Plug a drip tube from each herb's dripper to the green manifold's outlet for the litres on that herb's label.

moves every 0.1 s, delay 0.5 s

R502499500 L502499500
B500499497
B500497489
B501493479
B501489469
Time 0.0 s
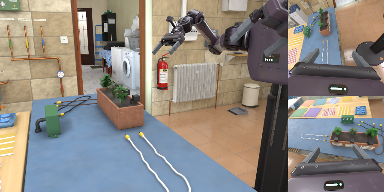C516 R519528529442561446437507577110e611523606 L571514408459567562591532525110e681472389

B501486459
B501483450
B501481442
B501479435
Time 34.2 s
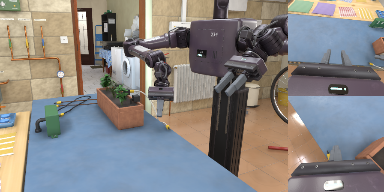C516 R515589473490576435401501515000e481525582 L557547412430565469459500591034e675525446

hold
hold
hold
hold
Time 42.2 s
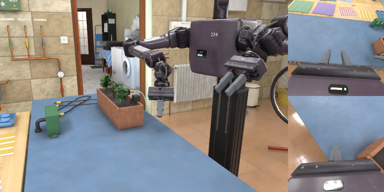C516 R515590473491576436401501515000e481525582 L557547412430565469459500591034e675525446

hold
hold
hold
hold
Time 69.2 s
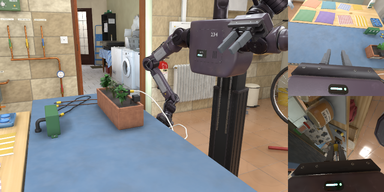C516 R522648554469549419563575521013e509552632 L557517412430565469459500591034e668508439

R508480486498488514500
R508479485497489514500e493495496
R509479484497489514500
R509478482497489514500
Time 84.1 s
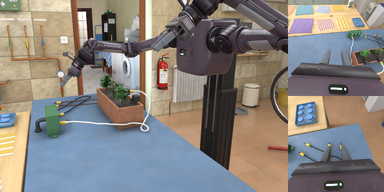C516 R380578565439576479469500595034e477531632 L507517436425565486481500598034e622508436

R500502500
hold
R501499501
hold
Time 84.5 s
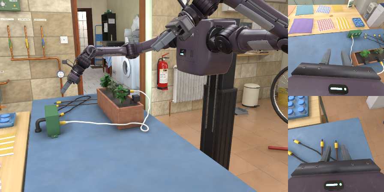C516 R377590570441578480467500594034e478533631 L507517436425565486481500598034e622508436

R500501500
R497509499
R494517498499499500500
R492522498
R492522498
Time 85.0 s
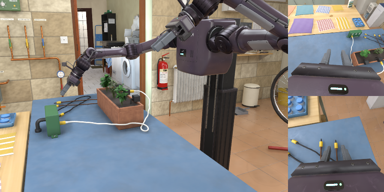C516 R376591570441578480467500594034e478534631 L507517436425565486481500598034e622508436

R494517498500500501500
R497510499
R500504500
hold
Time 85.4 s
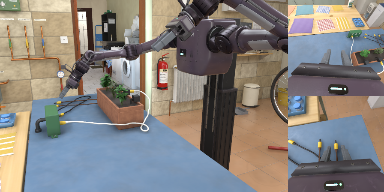C516 R373598569441578479467501594034e477536627 L507517436425565486481500598034e622508436

hold
R501499501500500500466
hold
hold
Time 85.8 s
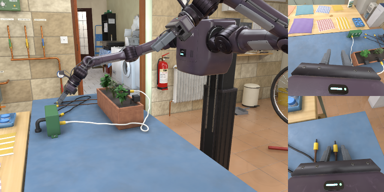C516 R371603569440577479466500594034e477537624 L507517436425565486481500598034e622508436

hold
hold
hold
hold
hold
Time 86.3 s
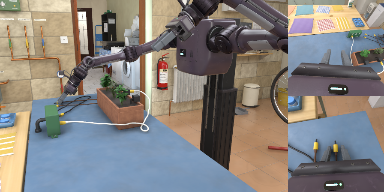C516 R371603569441578479466500594018e477537623 L507517436425565486481500598034e622508436

R501498501
R501494501
R501488501
R501478501
R501470500
R501472501
R501480501
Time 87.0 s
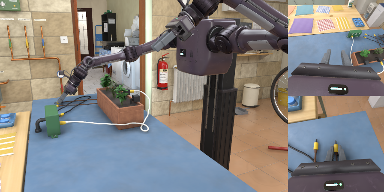C516 R371603569441578479466500594014e477537624 L507517436425565486481500598034e622508436

R501490500
R501496500
hold
hold
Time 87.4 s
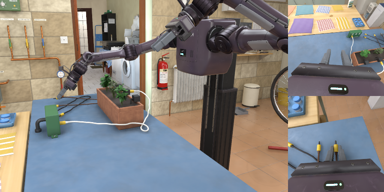C516 R371593569440577479466500594014e476533626 L507517436425565486481500598034e622508436

R503496498
R506492493
R509486486
R512482479500499501500
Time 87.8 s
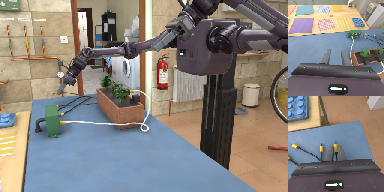C516 R371589569440577479466500594014e476532626 L507517436425565486481500598034e622508436

R516479471500498501500
R520479464
R523483460499499500500
R524489457499498501500
R525494455500498501500
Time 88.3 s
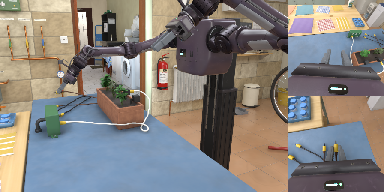C516 R373586565440577479466500594014e476532626 L507517436425565486481500598034e622508436

R526498455500498500500
R525499454
R525499455499499501500
R525499457499498502500
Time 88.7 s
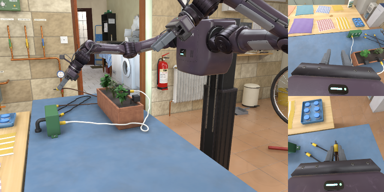C516 R382578548440576477464500593014e474531620 L507517436425565486481500598034e622508436

R523500459
R521501462500498501500
R520502466
R518503470499498500500
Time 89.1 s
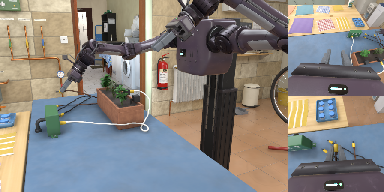C516 R392577530440576475462500592014e474532612 L507517436425565486481500598034e622508436

R516503473499498501500
R513503478
R511502482
R508501488499499500500
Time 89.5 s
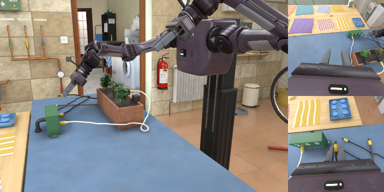C516 R403578509439575473459500591014e474533598 L507517436425565486481500598034e622508436

R505500493
R503500498
hold
hold
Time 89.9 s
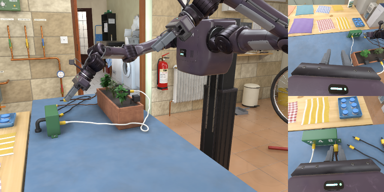C516 R409579498439574472457500591014e476534592 L507517436425565486481500598034e622508436

hold
hold
hold
hold
